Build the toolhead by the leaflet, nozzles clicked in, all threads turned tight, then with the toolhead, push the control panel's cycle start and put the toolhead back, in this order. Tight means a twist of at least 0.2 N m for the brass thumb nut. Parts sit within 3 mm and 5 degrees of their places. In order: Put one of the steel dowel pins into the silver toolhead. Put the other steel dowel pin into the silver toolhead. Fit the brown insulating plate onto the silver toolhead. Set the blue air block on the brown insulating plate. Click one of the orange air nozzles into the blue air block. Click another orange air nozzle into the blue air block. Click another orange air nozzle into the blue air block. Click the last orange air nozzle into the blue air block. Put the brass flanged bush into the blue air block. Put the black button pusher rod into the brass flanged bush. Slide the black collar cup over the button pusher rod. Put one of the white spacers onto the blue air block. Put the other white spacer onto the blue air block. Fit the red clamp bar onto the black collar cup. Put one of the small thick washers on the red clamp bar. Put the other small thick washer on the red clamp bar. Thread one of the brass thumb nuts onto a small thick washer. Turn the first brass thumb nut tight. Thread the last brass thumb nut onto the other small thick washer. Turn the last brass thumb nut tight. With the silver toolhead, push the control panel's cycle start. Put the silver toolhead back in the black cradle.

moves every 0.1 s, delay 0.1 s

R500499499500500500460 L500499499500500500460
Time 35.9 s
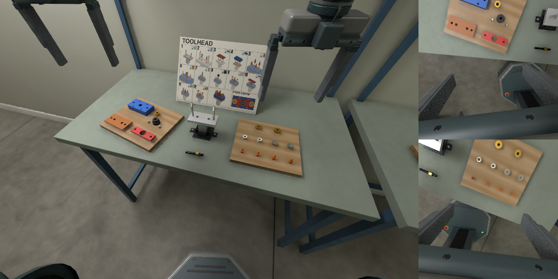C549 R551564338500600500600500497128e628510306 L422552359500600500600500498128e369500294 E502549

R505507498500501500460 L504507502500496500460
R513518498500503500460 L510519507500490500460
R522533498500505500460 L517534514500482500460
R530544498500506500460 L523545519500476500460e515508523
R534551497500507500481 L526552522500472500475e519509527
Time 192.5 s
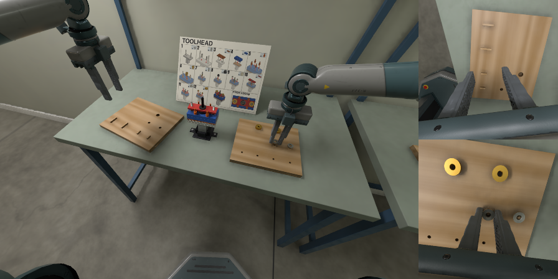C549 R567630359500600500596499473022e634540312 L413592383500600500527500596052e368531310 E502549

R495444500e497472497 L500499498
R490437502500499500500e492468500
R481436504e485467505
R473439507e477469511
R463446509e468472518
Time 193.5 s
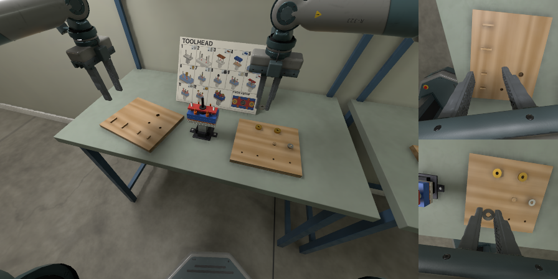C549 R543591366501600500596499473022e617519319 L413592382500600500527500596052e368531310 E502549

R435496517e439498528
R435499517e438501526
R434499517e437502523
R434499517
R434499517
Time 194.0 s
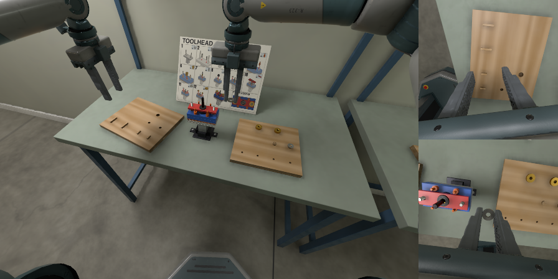C549 R517590373501600499596499473022e593517330 L413592382500600500527500596052e368531310 E502549

R435499517
R437501516
R440503516
R450509513
R466517509
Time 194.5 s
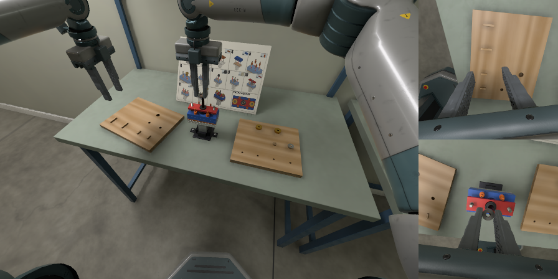C549 R491590379501600499596499473022e566520335 L413592382500600500527500596052e368531310 E502549

R482519504
R494514501
hold
hold
hold
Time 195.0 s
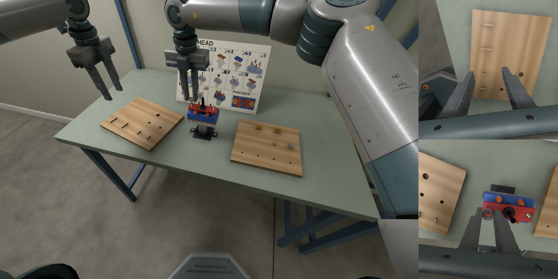C549 R484596381500600500596500473022e557525336 L413592382500600500527500596052e368531310 E502549

hold
R501502499 L501499499
R502505498
R502507498
R502508498501500501500
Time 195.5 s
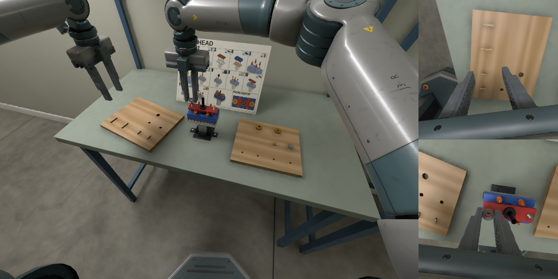C549 R484597381500600500596500473022e557525336 L413592382500600500527500596052e368531310 E502549

R501510499e500505501
R501512499
R501512498
R501510498
R501507499
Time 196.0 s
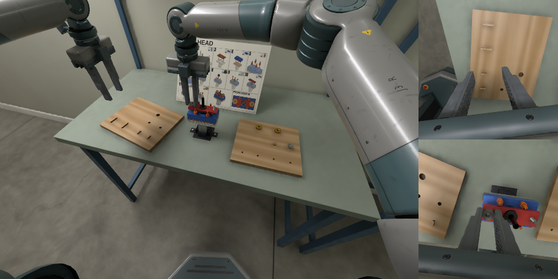C549 R484601381500600501596500474022e558526337 L413592382500600500527500596052e368531310 E502549

R501503499
hold
hold
R501501499500500500510
hold
hold
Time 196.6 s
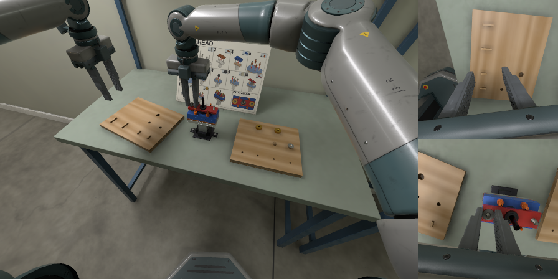C549 R484602381500600501596501474031e558527337 L413592382500600500527500596052e368531310 E502549

hold
R501498499
R501486499
R502471498
R511459496
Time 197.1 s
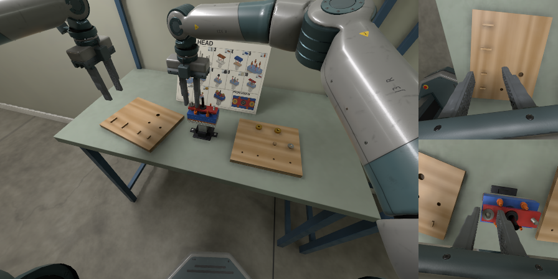C549 R484601381500600500596500473032e557527337 L413592382500600500527500596052e368531310 E502549

R523458492
R541469488
R555483484
R564493481e562490491
R567497480
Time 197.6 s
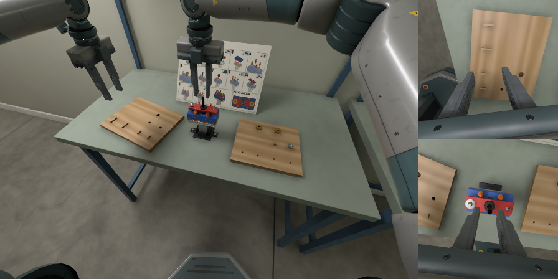C549 R497589378500600501596501473032e569519335 L413592382500600500527500596052e369531310 E502549

R568498479
R568499479
R568500479
R569500480e560502478
R569500480e558502475
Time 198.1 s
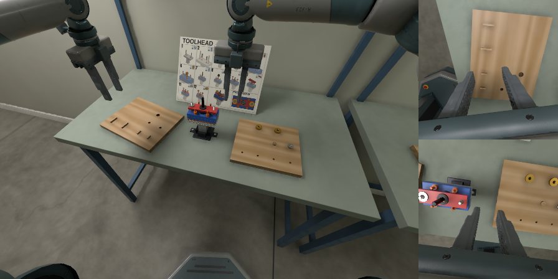C549 R523588371499600501596501474032e596517329 L413592382500600500527500596052e368531310 E502549

R569499479
R568499479
R568500479
R568503480e550510467
R567508480499500499500e548512465
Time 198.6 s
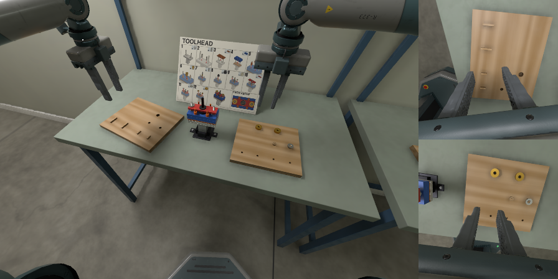C549 R551589363499600501596501474032e620519317 L413592382500600500527500596052e368531310 E502549

R564516481e545516466
R560526482e541521468
R552538484
R543549486
R531557490
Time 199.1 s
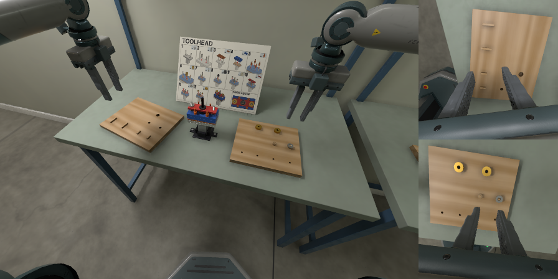C549 R575598357500600500596500474032e639525303 L413592383500600500527500596052e368531310 E502549

R520561492
R511556495e505526501
R505546497e501521504
R502529498e499512504
hold
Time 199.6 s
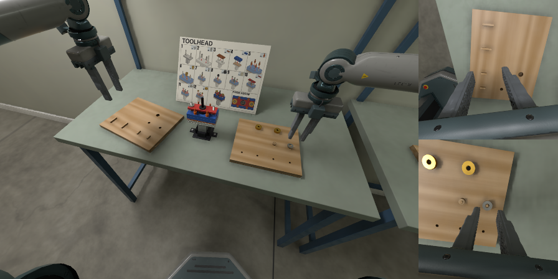C549 R582620355500600500596500474032e645537299 L413592383500600500527500596052e368531310 E502549

hold
R500500499
hold
hold
R499508500500500500504
R498517501
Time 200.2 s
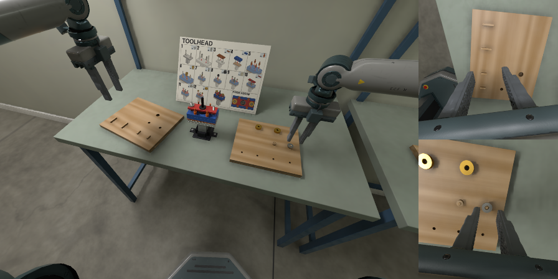C549 R582622355500600500596500474032e645538300 L413592383500600500527500596052e368531310 E502549

R498521501
R499520501
R500516500
R500512499
R500508499
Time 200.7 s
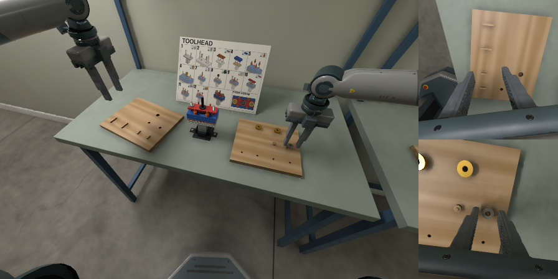C549 R581630355500600500596500474036e644542301 L413592383500600500527500596052e368531310 E502549

hold
hold
R500499499
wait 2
R500499499500500500464
hold
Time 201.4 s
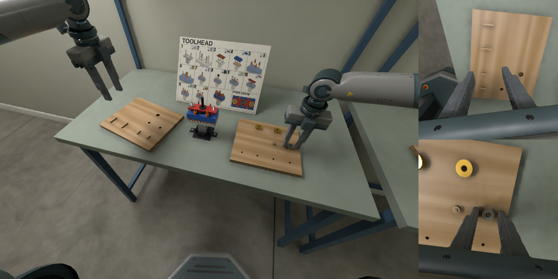C549 R581632355500600500596500474036e644543302 L413592383500600500527500596052e368531310 E502549

hold
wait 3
R500493499
R500482499
R499466499e499483498
R497451500e498476498
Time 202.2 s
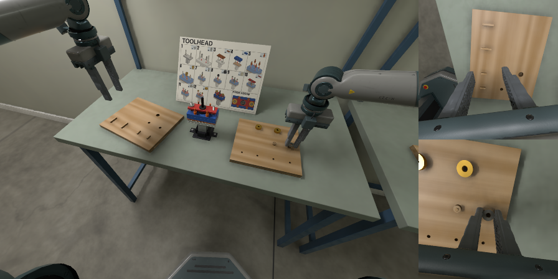C549 R581630355500600500596500474022e644542301 L413592383500600500527500596052e368531310 E502549

R491441501e494471501
R483436503e488470507
R472439506e479470516
R460446510e470470524
R449457513
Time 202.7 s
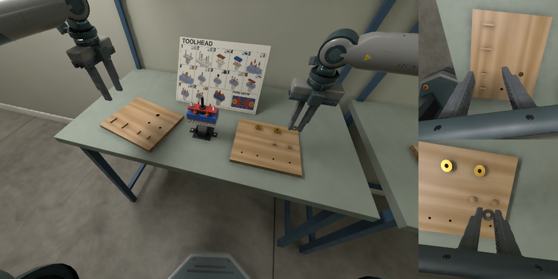C549 R576606357500600500596500474022e642531302 L413592383500600500527500596052e368531310 E502549

R439469516
R434481517
R431490518
R431496518e443493538
R431499518e441495536
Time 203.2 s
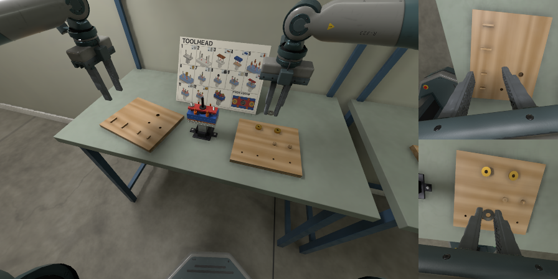C549 R551596364501600499596499474022e624523316 L413592383500600500527500596052e368531310 E502549

R431499518e439496533
R431499517e437499531
R431499517e435501528
R432499518e436503524
R438499516e439504520
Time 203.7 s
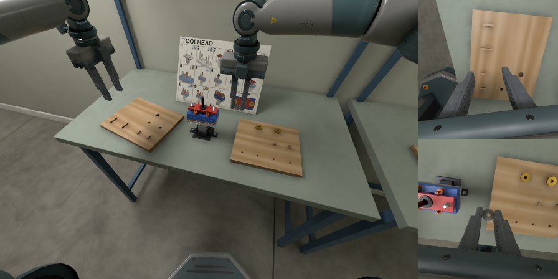C549 R523596371501600499596499474022e599521329 L413592382500600500527500596052e368531310 E502549

R447500513e447504515
R463500509
R479499504
R493499501
hold
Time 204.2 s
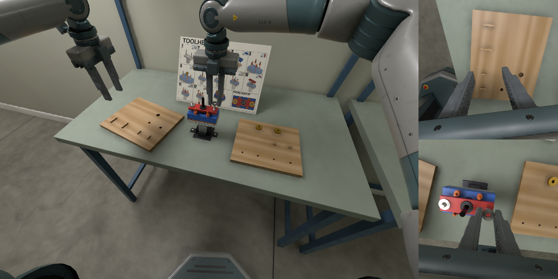C549 R506596375501600500596499474022e580521334 L413592382500600500527500596052e369531310 E502549

R501499499
hold
R500500499
R501502499
R501505499
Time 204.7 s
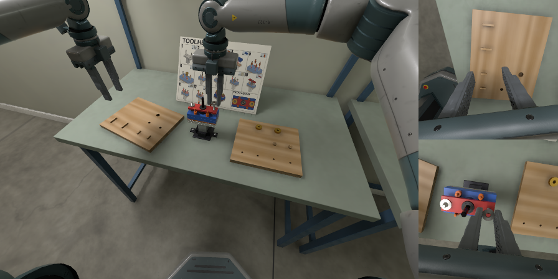C549 R505596376500600500596500474022e580521334 L413592382500600500527500596052e368531310 E502549

R501507499
R501508499
R501510499
R501511499
R501512499
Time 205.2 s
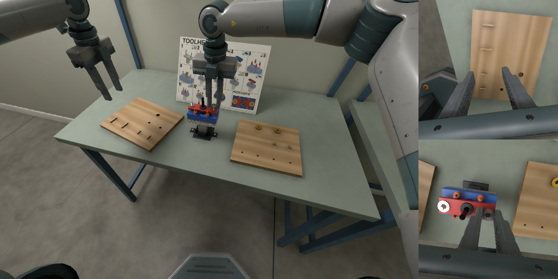C549 R505599376500600500596500474022e580523335 L413592382500600500527500596052e368531310 E502549

R501511499
hold
hold
hold
R501502499500500500510
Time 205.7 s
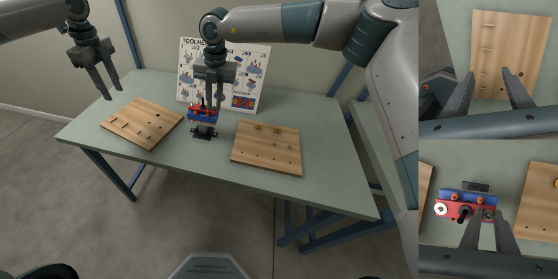C549 R505602376500600500596500474022e580525335 L413592382500600500527500596052e368531310 E502549

hold
hold
hold
R504494499500499500500
R508481499500498500500
R522475501500495500500
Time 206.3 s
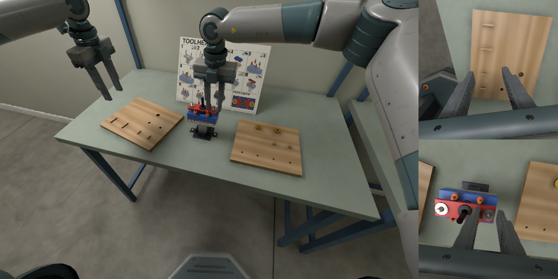C549 R505602376500600500597500474032e580525335 L413592383500600500527500596052e368531310 E502549

R542478502500490500500
R560488504500486500500
R571495506500483500500e551504486
R574500507500482500500e552507484
R573504506500481500500e550509483
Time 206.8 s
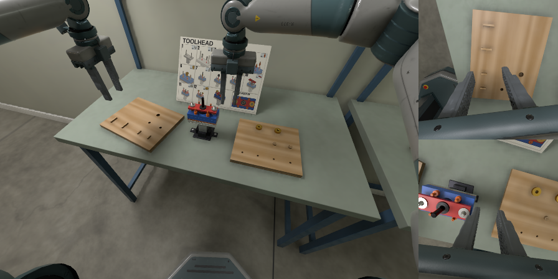C549 R521596378500600500599500487032e594523331 L413592382500600500527500596052e368531310 E502549

R569512506500481500500e546515484
R565524505500480499500e542521485
R556539504500481499500e534528489
R543553503500483499500e524533494
R528557501500486500500
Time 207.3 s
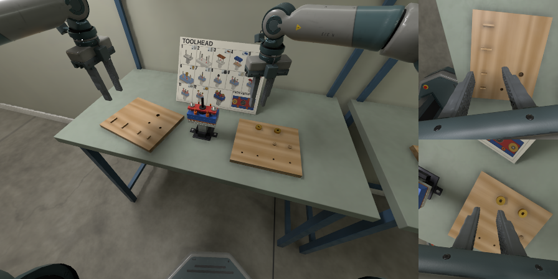C549 R548603381500600500599500514032e613529325 L413592382500600500527500596052e368531310 E502549

R515554500500489500500
R507539499500493500500
R502523499
R501509499
hold
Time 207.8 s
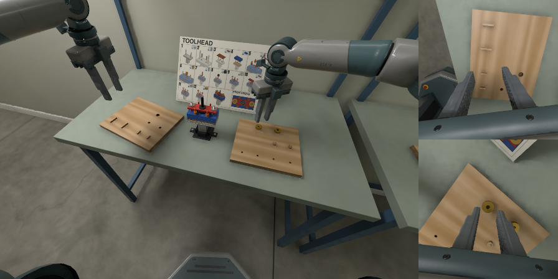C549 R555621381500600500596500529032e617540324 L413592382500600500527500596052e368531310 E502549

hold
hold
R500509499500500500508
R499518500
R499523500
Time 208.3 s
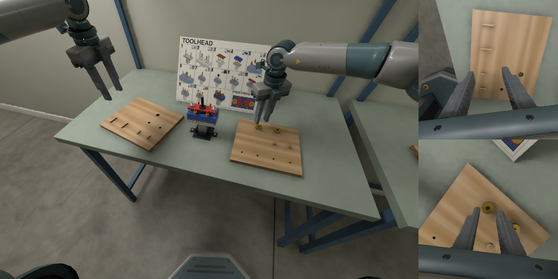C549 R555623381500600500596500529032e617541324 L413592382500600500527500596052e368531310 E502549

R499522500
R500518499
R500514499
R501508499
R501504499
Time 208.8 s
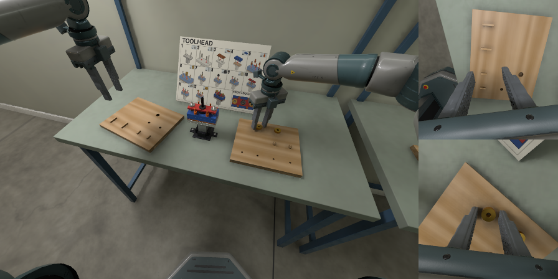C549 R555632382500600500596500529040e616545325 L413592382500600500527500596052e368531310 E502549

R501501499
hold
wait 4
R501499499501500500460
hold
hold
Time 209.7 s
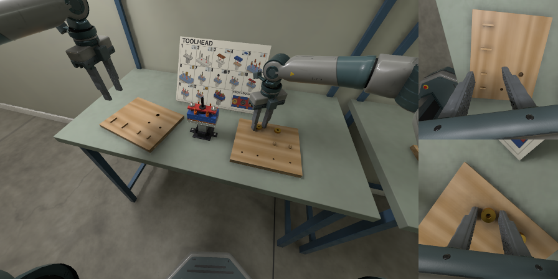C549 R555633382500600500596500529036e616546325 L413592382500600500527500596052e368531310 E502549

R500499499500500500500
hold
hold
R500493499
R501481499500499500500
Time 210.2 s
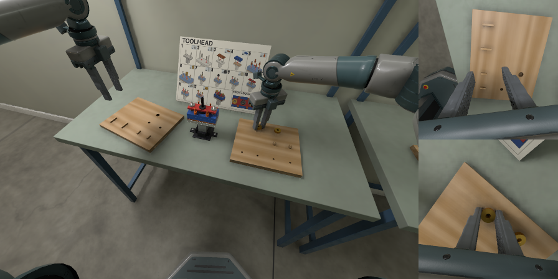C549 R555633382500600500596500529026e616546325 L413592382500600500527500596052e368531310 E502549

R500465499500498500500e500481498
R498449499500496500500e498473498
R494437498500494500500e494467499
R488431498500492500500e489466501
R478432498499491500500e482468504
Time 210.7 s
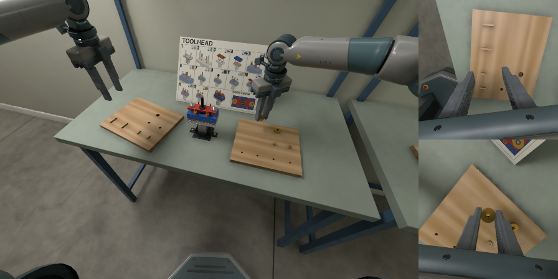C549 R554616382500600501594500533026e617538324 L413592382500600500527500596052e368531310 E502549

R467436499499490500500e472470509
R456444499499490500500e463473513
R446454500500490500500e455476516
R437465499500491500500
R432477499500491500500
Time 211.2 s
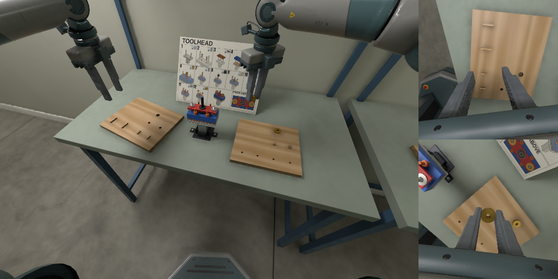C549 R539593382500600500589500546026e607526327 L413592382500600500527500596052e368531310 E502549

R429486499501492500500
R428493499501492500500
R427497499501493500500
R426498499500493501500e432500512
R428500499500493501500e432503509
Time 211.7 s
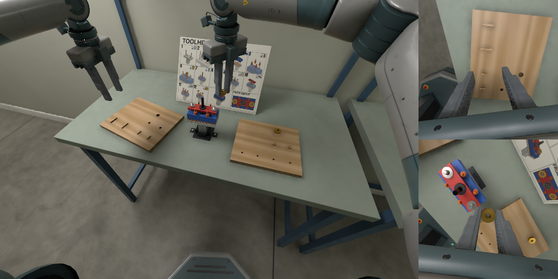C549 R510589381501600500583499555026e583523334 L413592382500600500527500596052e368531310 E502549

R430501499501493501500
R442508499501494501500
R459517499
R478520499
R492515499
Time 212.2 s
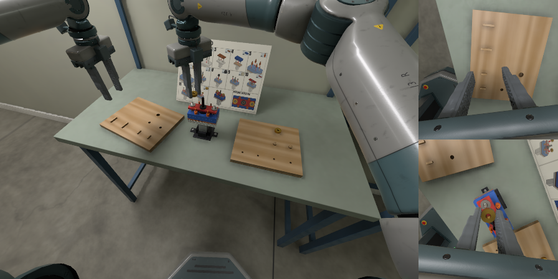C549 R487591381500600500579500562026e560524336 L413592382500600500527500596052e369531310 E502549

hold
hold
hold
hold
R500503498500499500500
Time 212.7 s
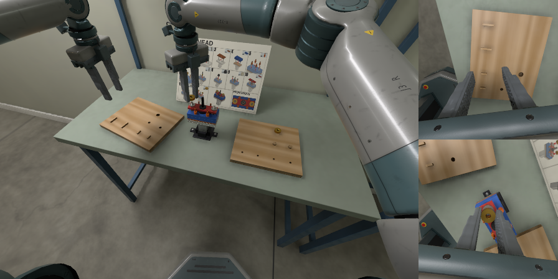C549 R484595381500600500579500562026e558527337 L413592382500600500527500596052e368531310 E502549

R501506498
R501509498
R501509498
R501509498
R501508499
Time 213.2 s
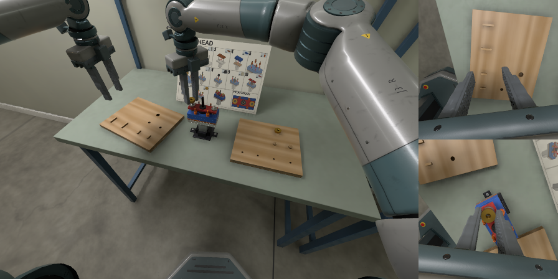C549 R484598381500600500578500563026e558528337 L413592382500600500527500596052e368531310 E502549

R501506499
R501503499500500500500
hold
hold
R500501498500522500500
R501501498500545500500
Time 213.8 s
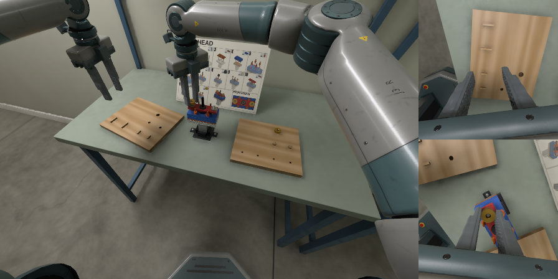C549 R484599381500600500578500563026e558529338 L413592382500600500527500596052e368531310 E502549

R501501498500564500500e494493499
R501501498500571500500
R501501498500573500500
R501501498500573500500
R501501498500573500500
